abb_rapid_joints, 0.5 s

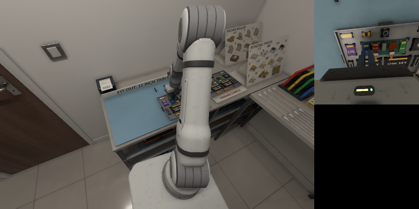R joints 18 31 116 0 33 -25, 509 -141 49, 0 0 -100, 13 -99 0, 7. Torso joints 491. Base. Head -17 52. Camera -3 128 696, 59 -18 -78, -29 -96 0
MoveAbsJ [17.5,31.1,116.3,0.1,32.6,-24.8], vmax, fine, tool0;
g_MoveTo 7.4;
Set_torso [491.1];
Set_base [0.0,0.0,0.0];
Set_head [-17.1,51.5];

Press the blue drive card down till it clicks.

MoveAbsJ [20.5,21.9,110.2,0.1,47.8,-28.1], vmax, fine, tool0;
g_MoveTo 74.4;
